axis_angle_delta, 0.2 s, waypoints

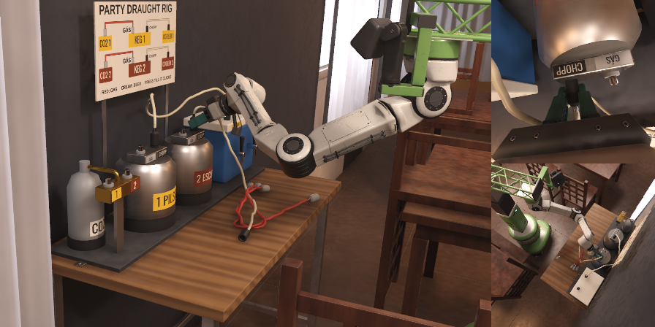R 993 -229 257, 81 -25 -54, 30 95 0, 24. Camera 591 1581 696, 12 -95 -29, -99 -14 6

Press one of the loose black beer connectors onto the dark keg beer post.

position: 0.0 0.0 0.1; rotation: -0.06 -0.50 -0.86 0.6; gripper: 3.8
